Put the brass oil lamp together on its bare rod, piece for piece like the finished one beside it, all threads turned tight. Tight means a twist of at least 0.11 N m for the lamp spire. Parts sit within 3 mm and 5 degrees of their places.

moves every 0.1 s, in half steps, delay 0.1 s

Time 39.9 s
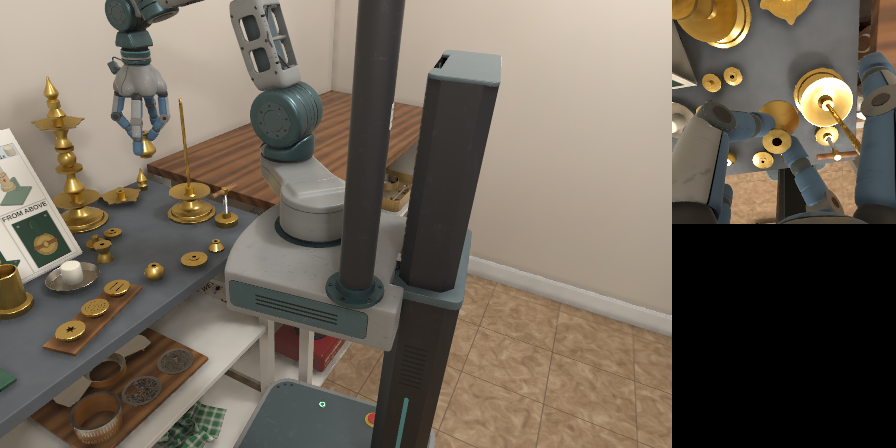C529 R399590516500600500599500514012t500475656i598500656m500507656r402500656e465505488

R557398508
R559404513
R562408518
R555424524
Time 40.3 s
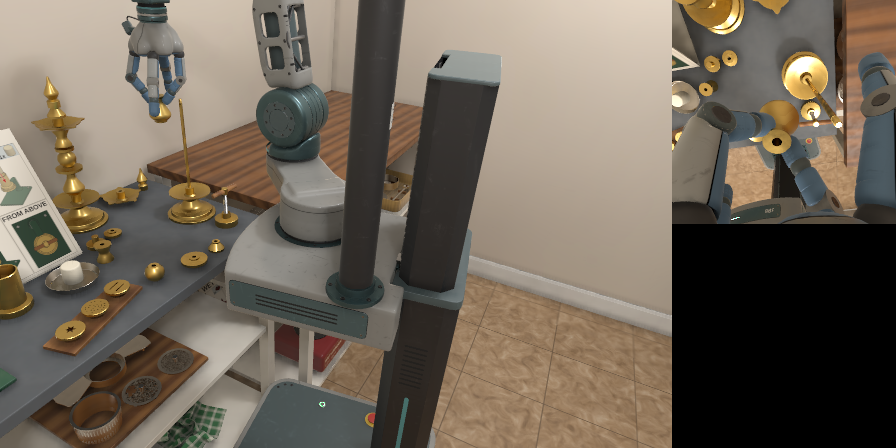C529 R411570518500600500599500514012t500475656i598500656m500507656r402500656e477503485

R537448526
R519472523
R508488518
R502494512
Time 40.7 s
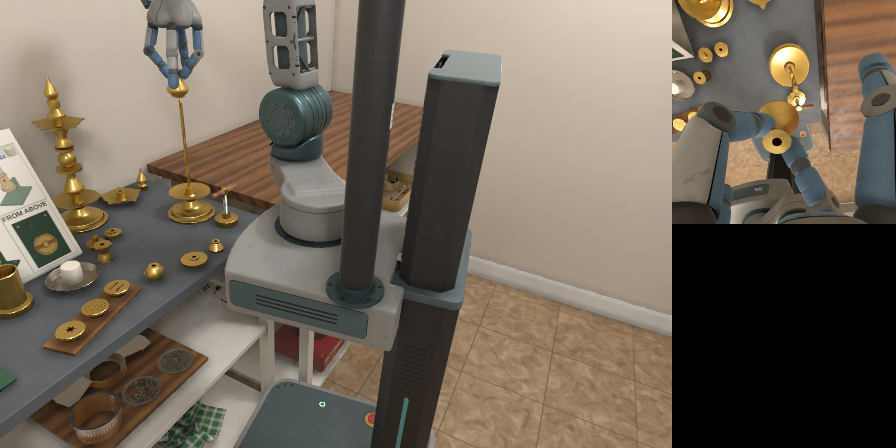C529 R418560523500600500599500514012t500475656i598500656m500507656r402500656e479503486

hold
Rm500478485
hold
hold
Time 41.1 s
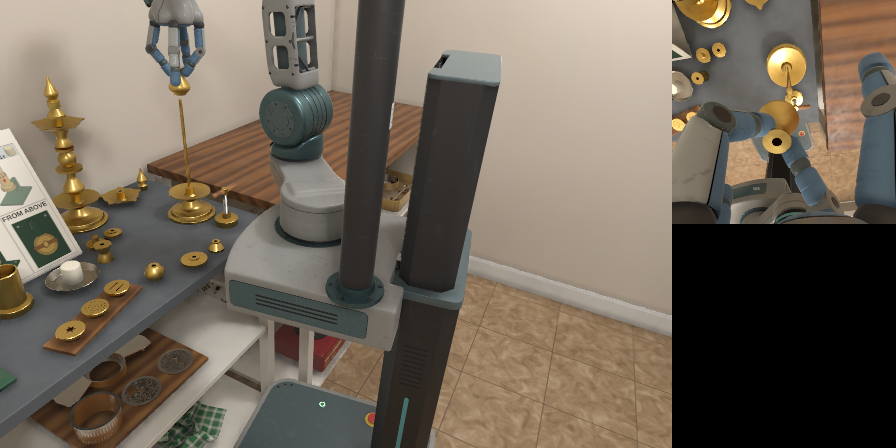C529 R418560524500600500599500514012t500475656i598500656m500507656r402500656e479503486

hold
hold
R499500497
hold
hold
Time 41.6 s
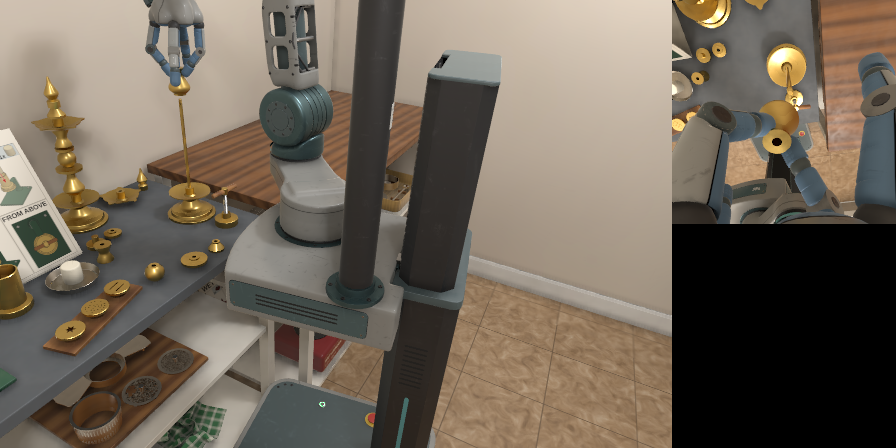C529 R418560524500600500599500514012t500475656i598500656m500507656r402500656e479503486

R500498500
hold
hold
R500498506
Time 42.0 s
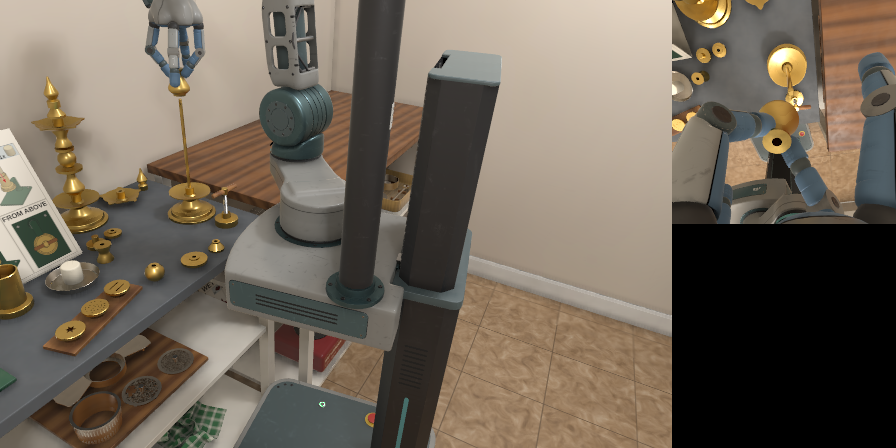C529 R418560524500600500599500514012t500475656i598500656m500507656r402500656e479503486

R496500516
R493502523
R492504525
R493506523
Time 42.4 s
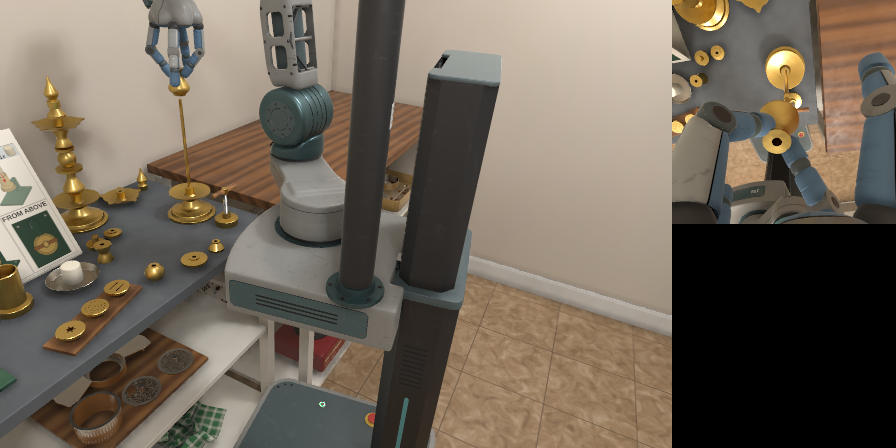C529 R417561527500600500599500514012t500475656i598500656m500507656r402500656e476504488

R494508519
R498510510
R499510502
R501510498
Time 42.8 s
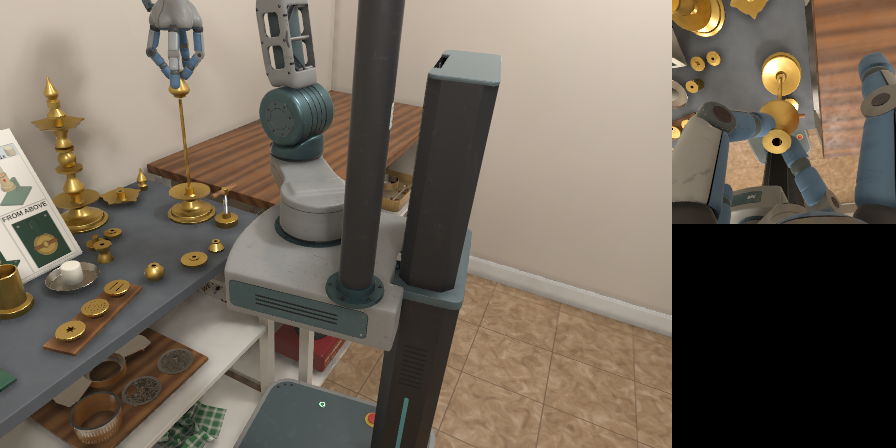C529 R416564531500600500599500514012t500475656i598500656m500507656r402500656e475504490

R501510498
R500506500
hold
hold
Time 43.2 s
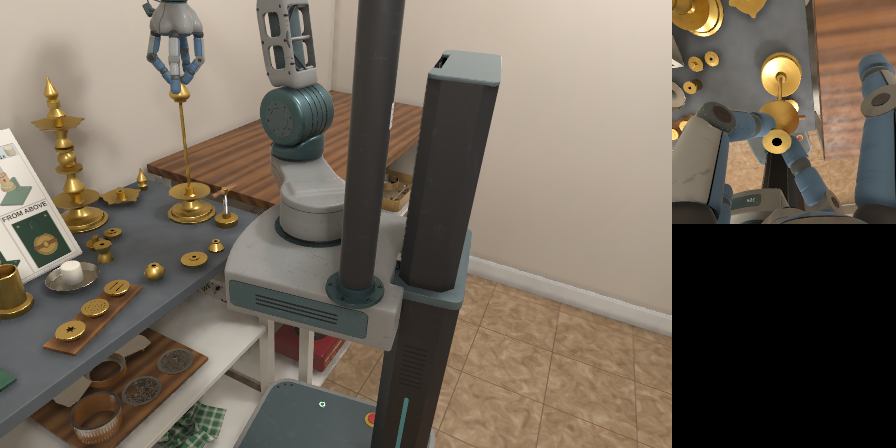C529 R415566530500600500599500514012t500475656i598500656m500507656r402500656e475504490

hold
R500504500
R498512499501500498500e501502507
R499522497514500503500
R502530496526500511500
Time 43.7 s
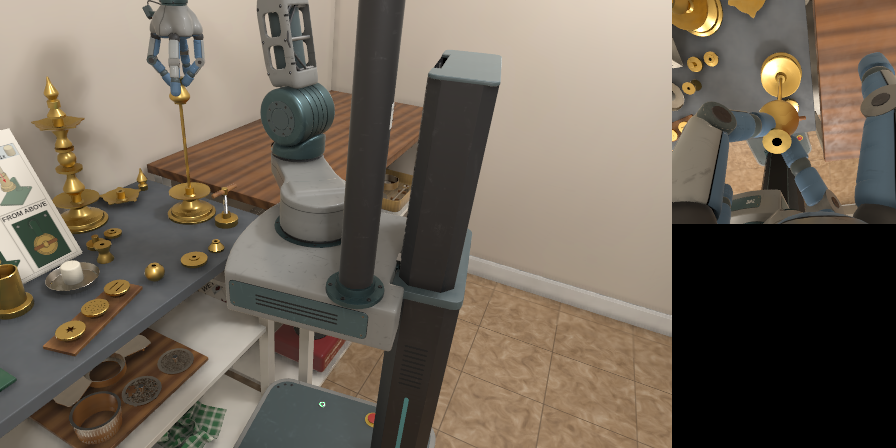C529 R415568530501600501599499514012t500475656i598500656m500507656r402500656e476504489

R505540493535500514500
R502550494538500513500
R502558494538500513500
R502566494535502514500
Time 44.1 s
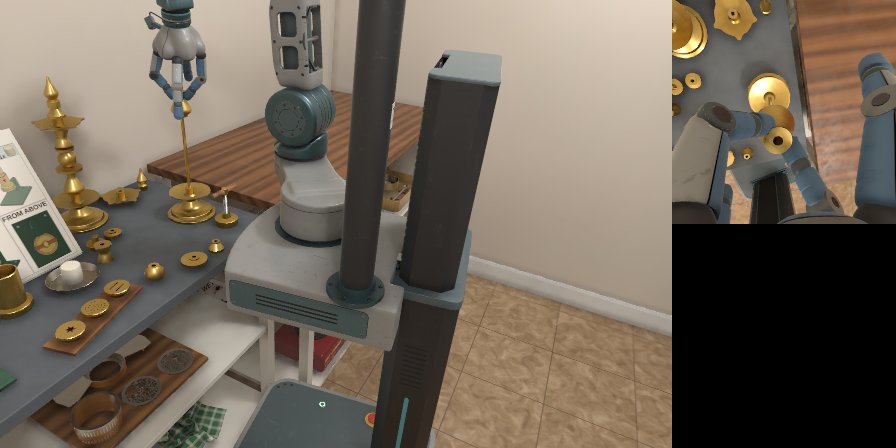C529 R416578530492596526599505514012t500475656i598500656m500507656r402500656e485503483

R502576494535504514500
R502584496533504514500
R502582496521500511500
R501578498
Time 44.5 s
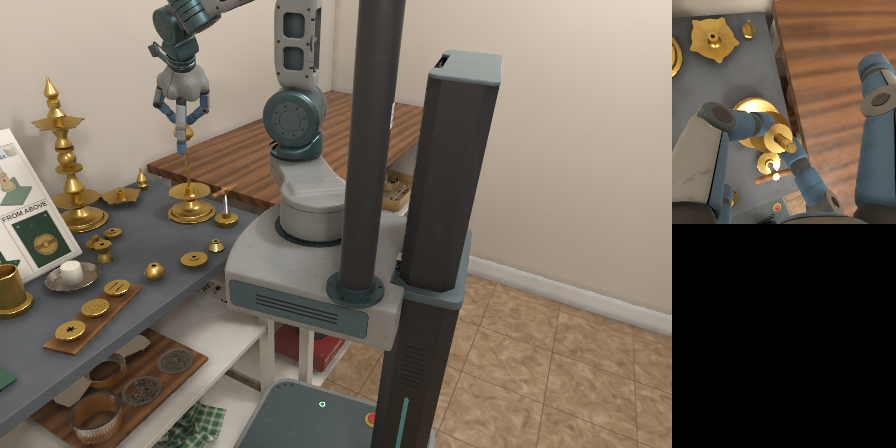C529 R416595530484586549599510514012t500475657i598500656m500506656r402500656e483503482

R500578500e453508515
R498578499e449516520
R500576500499500502500e448522516
R500572500e449524509
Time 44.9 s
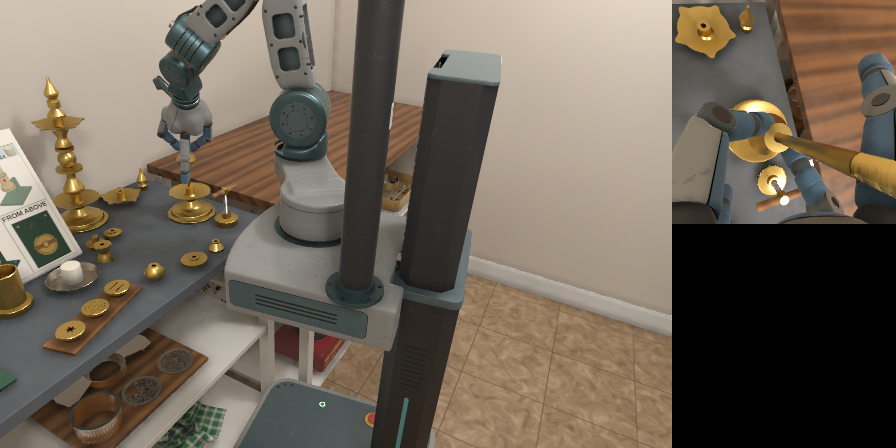C529 R416611530483585550598511514012t500474657i598500656m500506656r402500656e471505485

R500554500e463520507
R500532500e479514504
R500514500e497508503
R500506500
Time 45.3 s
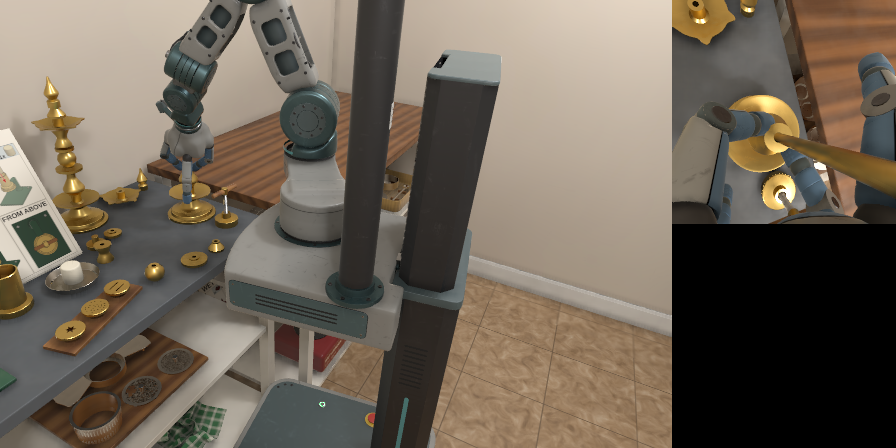C529 R416622530483585550598511514012t500474657i598500656m500506656r402500656e465509486

hold
Rm500480487
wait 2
Rt500492500m500504500
Rt500484504
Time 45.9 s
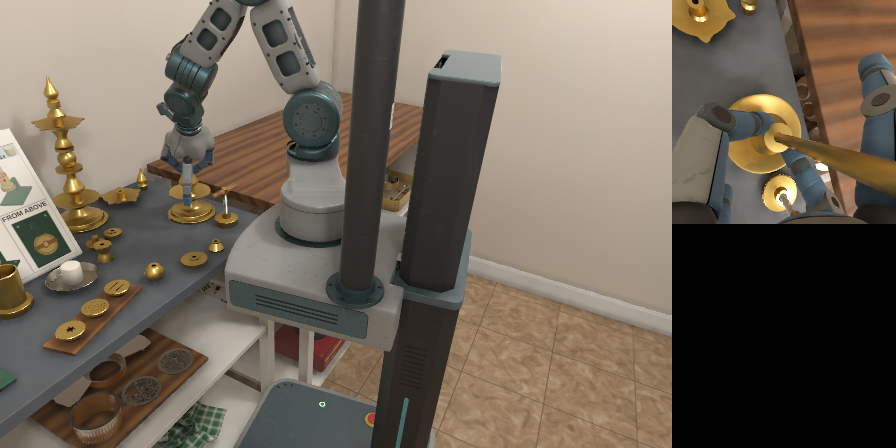C529 R416622530483585550598511514013t500474657i598500656m500506656r402500656e465509486

Rt500483504
Rt500483503m500504500
R500502500t500486501m500504500
Rt500488500m500504500
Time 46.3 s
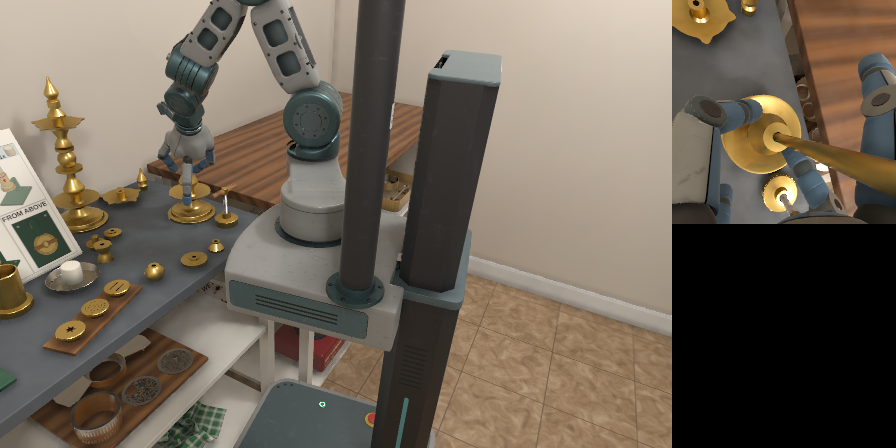C529 R416622530483585550598512514038t500454661i598500656m500511655r402500656e466509486

Rt500488499m500504500
Rt500489499m500504500
Rt500489498m500504500
Rt500489498m500504500
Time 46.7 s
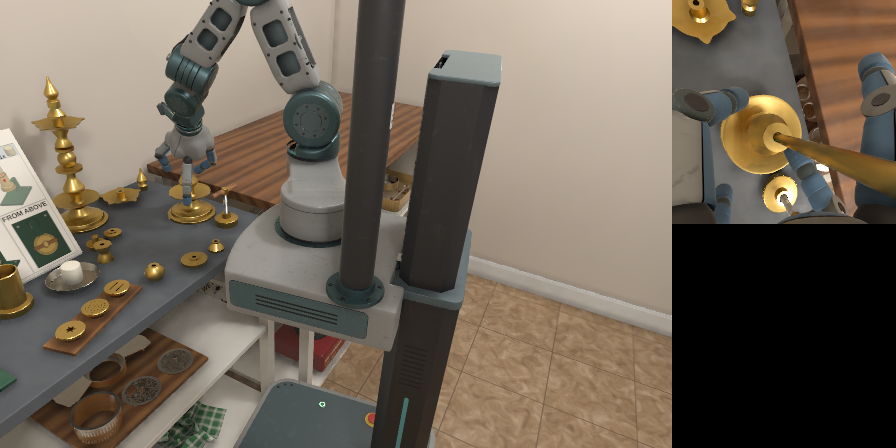C529 R416622530483585550598512514057t500439660i598500656m500515655r402500656e466509486

Rt500491498m500504500
Rm500504500
R501498498t500497499m500505500
R502492494m500505501
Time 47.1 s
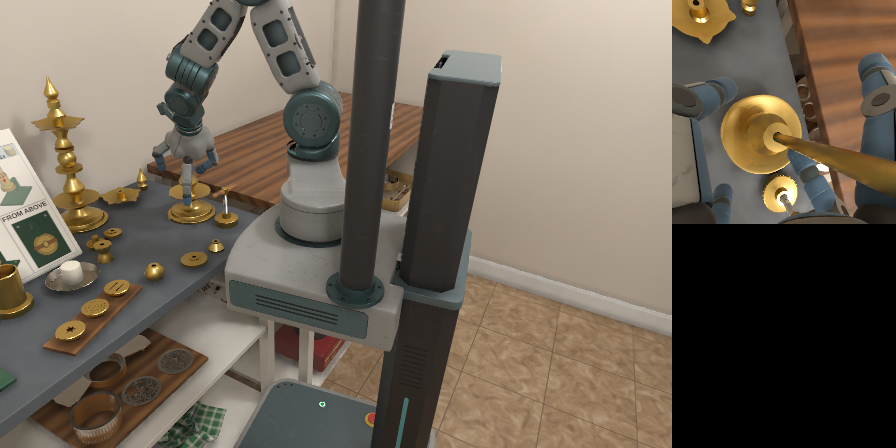C529 R416622530483585550598512514072t500428658i598500656m500520655r402500656e466509486

R509484489m500506501
R521472476498500499500m500506501
R529462464494500498500m500506501e568486493
R544456451485500494500m500506501e588486495
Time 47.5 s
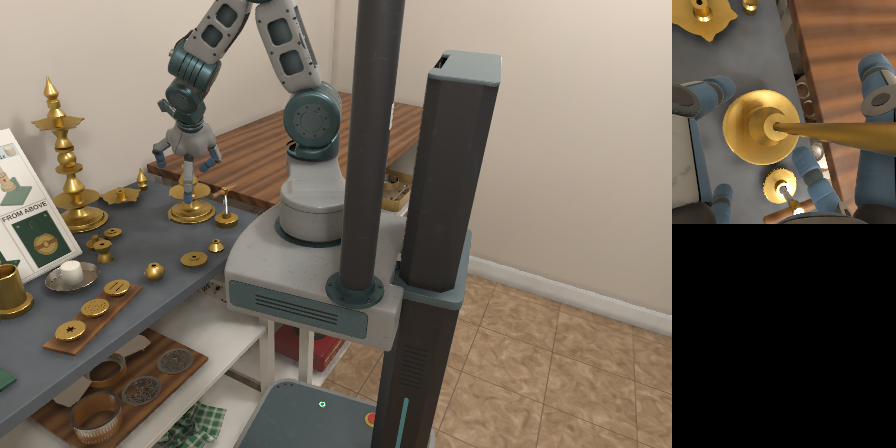C529 R418619527483585549598512514079t500427657i598500656m500526656r402500656e470507484

R555454438478500491500m500507501e598482497
R553460427471496486500
R550468423466488482500
R542480428470470479500
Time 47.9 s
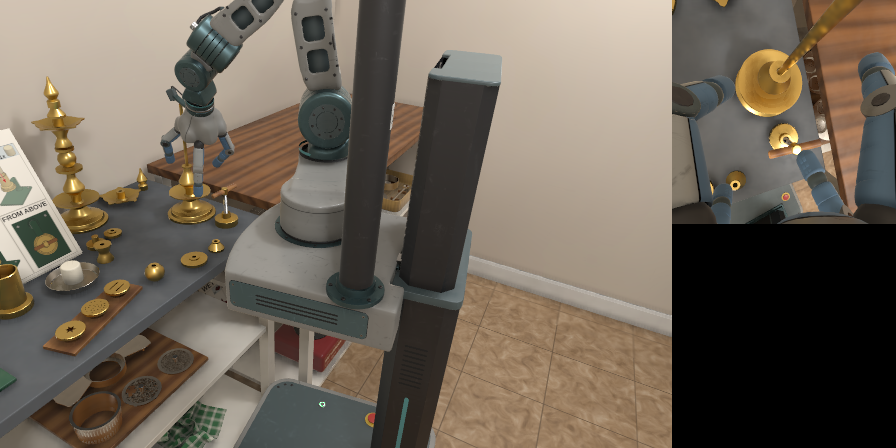C529 R429609512488593533599507515087t500427657i598500656m500533657r402500656e494503484

R531490435477452478500
R520500441481442477500
R511506446484438481500
R502514451484438485500
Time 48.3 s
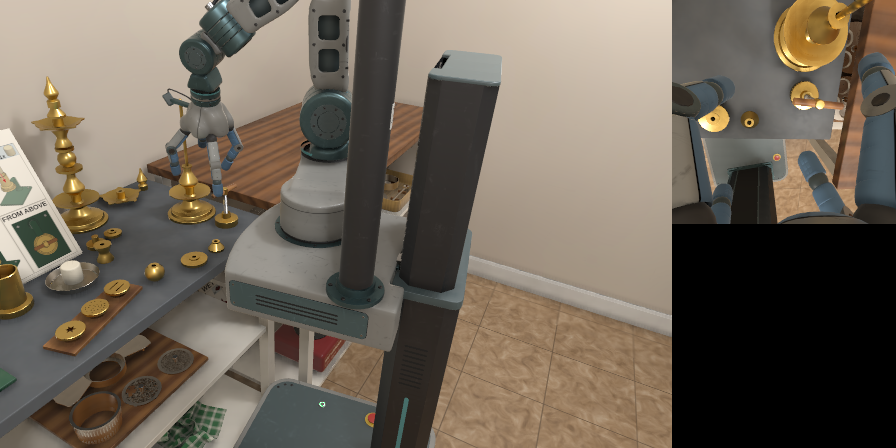C529 R436608498495599516588497548087t500427657i598500656m500534658r402500656e498503484

R498518452484438487500
R492524456485436490500
R491530459488436493500
R487534462491436496500
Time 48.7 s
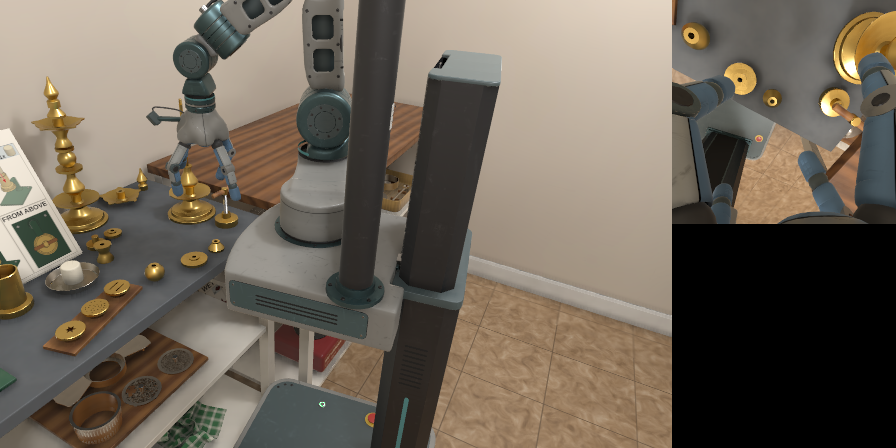C529 R435612488499600504556497583088t500427657i598500656m500534658r402500656e492503484

R484536465494436498500
R482540471496436498500
R482544475497436501500
R481550477499438502500
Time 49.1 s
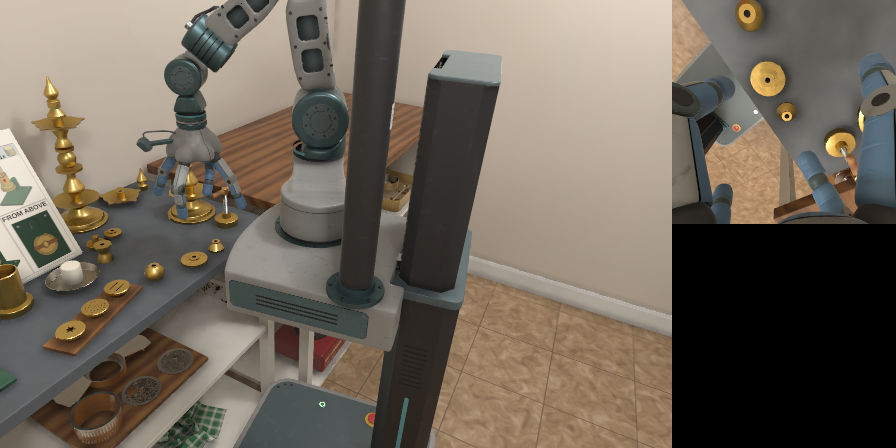C529 R432620481501600500511500599088t500427657i598500656m500534658r402500656e481504483

R484556481500440500500
R486560486500454500500
R491560490499470502500
R495548496499486502500
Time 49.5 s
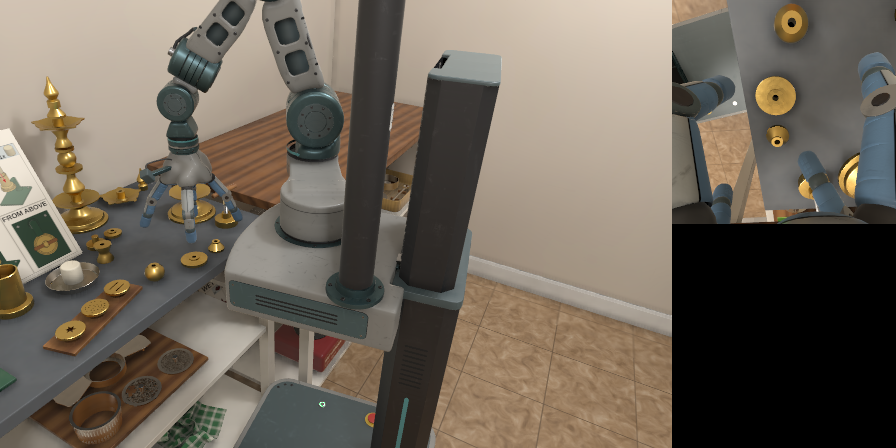C529 R428633477500600500473500596088t500427657i598500656m500534658r402500656e467508481

R498534499
R500518500
hold
hold
